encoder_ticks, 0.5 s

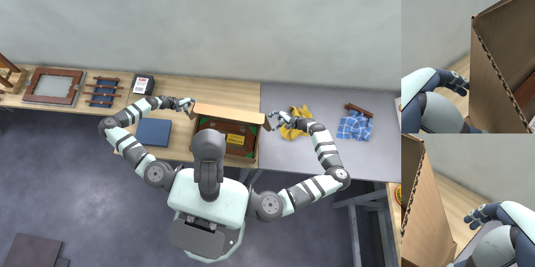R joints 87 57 81 87 35 -24 -62, 543 -195 202, -25 54 -80, 92 40 -2, 66, tips 13 0 105, 20 78 105, 6 78 105, -8 33 56. L joints 101 70 61 104 23 -14 -51, 499 225 198, -16 -58 -80, -97 24 2, 66, tips 12 0 105, 20 -78 105, 6 -79 105, -8 -33 56. Torso joints 774. Base. Camera -83 -48 1397, 36 15 -92, 29 -95 -4
3041,2701,2975,3035,2448,1777,1346,66,13,0,105,20,78,105,6,78,105,-8,33,56,3200,2840,2737,3233,2310,1889,1463,66,12,0,105,20,-78,105,6,-79,105,-8,-33,56,774,0,0,2048

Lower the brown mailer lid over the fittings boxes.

3038,2694,2977,3065,2439,1808,1368,66,13,0,105,20,79,105,6,79,105,-8,33,55,3194,2811,2740,3261,2296,1936,1496,66,13,0,104,20,-79,105,5,-79,105,-8,-34,55,774,0,0,2048
